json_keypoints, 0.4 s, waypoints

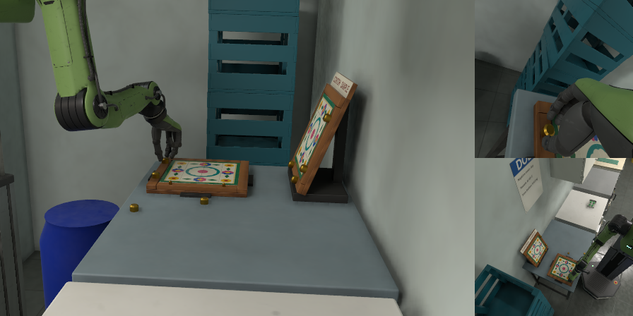R 436 -230 888, 0 0 -100, 98 -21 0, 26, tips 15 27 124, 24 67 125, 6 68 125, -10 40 66. Base. Camera -822 -852 1283, 92 29 -27, 31 -95 3
{"arm": {"points": [435.5, -229.8, 1008.5, 413.5, -225.1, 888.4, 458.0, -234.5, 888.5], "thumb": [15.2, 26.6, 124.2], "index": [23.8, 66.8, 125.2], "middle": [6.0, 67.6, 125.5], "ring": [-9.7, 40.3, 66.0]}, "base": [0.0, 0.0, 0.000]}

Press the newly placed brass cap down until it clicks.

{"arm": {"points": [435.8, -229.4, 999.5, 413.3, -224.8, 879.5, 457.9, -234.5, 879.4], "thumb": [15.1, 26.5, 124.2], "index": [24.3, 66.9, 125.5], "middle": [6.0, 67.7, 125.5], "ring": [-9.7, 40.6, 65.5]}}
